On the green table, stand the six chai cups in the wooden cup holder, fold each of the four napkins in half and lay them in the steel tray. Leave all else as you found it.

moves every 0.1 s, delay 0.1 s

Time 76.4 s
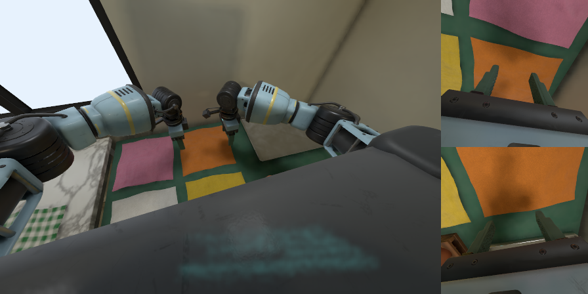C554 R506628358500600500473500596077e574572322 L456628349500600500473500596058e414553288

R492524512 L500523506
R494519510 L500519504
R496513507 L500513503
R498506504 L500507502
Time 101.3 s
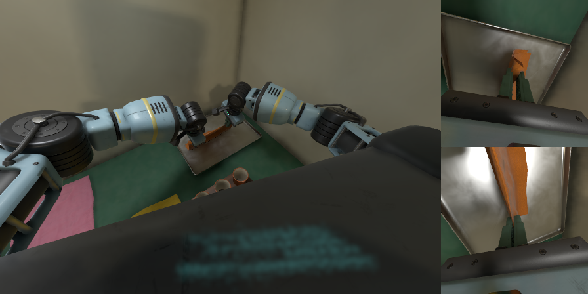C554 R508631380483595525447469579002e580573321 L467632352482595525447469579009e424552291

R508510488 L508510488501500501497
R508510489501500500500 L508509488501500501497
R508510489 L507509489501500501497
R508510489501500501500 L507510489500500500497
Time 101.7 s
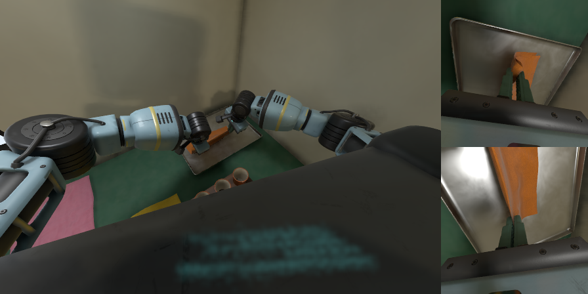C554 R511636374482595527447468578002e585576318 L471637347482595527447467578009e424554291

R507509490 L507510490500500500500
R507510490 L507510490501500501497
R506510490501500501500 L507510490
R507510489 L507509490501500500497
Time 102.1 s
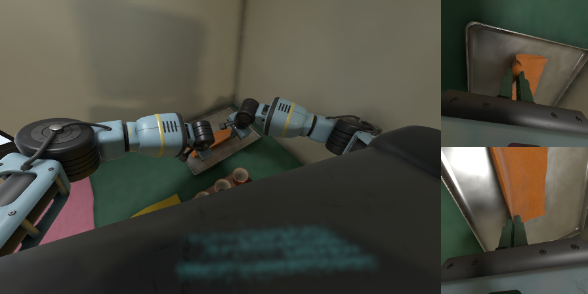C554 R514640370481594528447466578002e590577315 L474641342481594528447466578009e426556290

R508509490 L507508489501500500497
R506507490 L507508490
R506507491 L506507492500500500497
R505506493501500500500 L505506493500500500497
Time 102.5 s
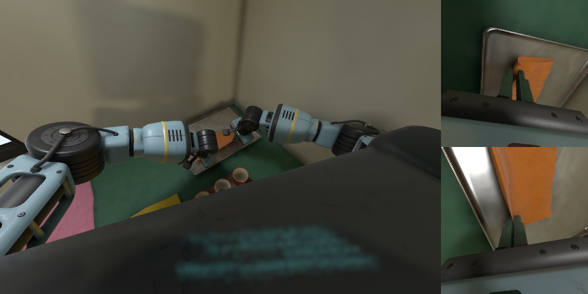C554 R517644365480594529448465578002e594579312 L477645338481594529447465578009e427558290

R505505494 L504505493500500500497
R503503496 L503503495
hold
R500500500
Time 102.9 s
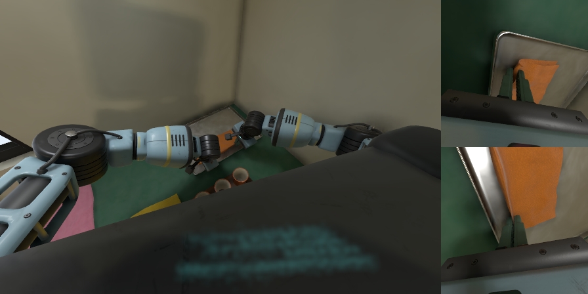C554 R519646363480594529448465578002e597580310 L479647335481594529447465577009e428559290

hold
hold
Re499506497
Re498514492
Re497518489
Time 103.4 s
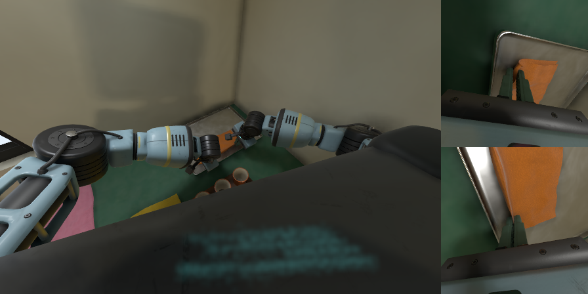C554 R519646363480594530448465578002e597581310 L479647335481594529447465577009e428559290

R499500500e496519489
R499500500e494519488
Re494519488 L500500500500500501497
Re493518488
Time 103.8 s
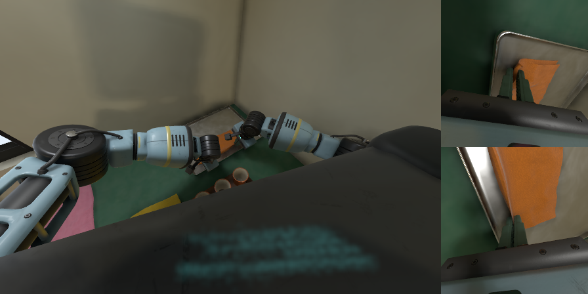C554 R519646362481594529448465578002e595589305 L479647335481594529447465577009e428560290

Re493517489 L500501499500500500497
hold
hold
hold
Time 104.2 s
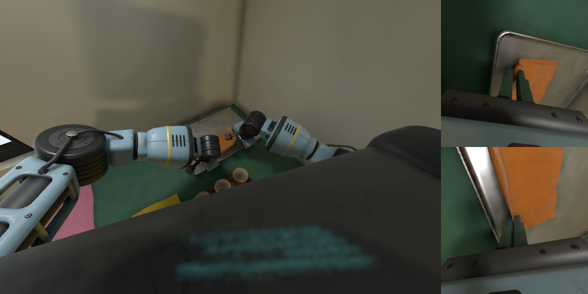C554 R519646363481594529448465578002e592595301 L479647335480594529447465577009e428559290

R500500500500500500522 L500500500500500500518
hold
hold
hold
